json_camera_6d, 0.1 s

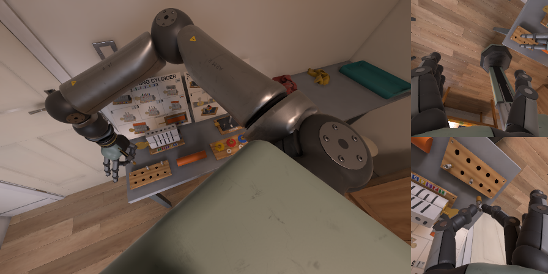R -319 93 575, -1 55 83, -51 71 -48, 5, tips 0 -13 144, 23 89 139, 0 10 146, -23 88 140. L -505 132 222, 0 56 83, 75 -55 37, 126, tips 0 76 145, 23 -74 147, 0 -74 147, -23 -74 147. Base. Head -41 56. Camera 689, 0 -56 -83
{"right": {"position": [-0.319, 0.093, 0.575], "rotation": [0.861, 0.428, -0.275, -0.509, 0.715, -0.480], "gripper": 0.005, "thumb": [0.000, -0.013, 0.144], "index": [0.023, 0.089, 0.139], "middle": [0.000, 0.010, 0.146], "ring": [-0.023, 0.088, 0.140]}, "left": {"position": [-0.505, 0.132, 0.222], "rotation": [-0.661, -0.620, 0.422, 0.750, -0.545, 0.374], "gripper": 0.126, "thumb": [0.000, 0.076, 0.145], "index": [0.023, -0.074, 0.147], "middle": [0.000, -0.074, 0.147], "ring": [-0.023, -0.074, 0.147]}, "base": [0.000, 0.000, 0.000], "head": [-0.722, 0.972]}

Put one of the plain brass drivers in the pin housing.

{"right": {"position": [-0.311, 0.048, 0.568], "rotation": [0.865, 0.420, -0.273, -0.501, 0.719, -0.481], "gripper": 0.000, "thumb": [0.000, -0.003, 0.140], "index": [0.023, 0.085, 0.142], "middle": [0.000, -0.003, 0.140], "ring": [-0.023, 0.082, 0.144]}, "left": {"position": [-0.505, 0.132, 0.222], "rotation": [-0.661, -0.620, 0.422, 0.750, -0.545, 0.375], "gripper": 0.126, "thumb": [0.000, 0.076, 0.145], "index": [0.023, -0.074, 0.147], "middle": [0.000, -0.074, 0.147], "ring": [-0.023, -0.074, 0.147]}, "base": [0.000, 0.000, 0.000], "head": [-0.722, 0.971]}
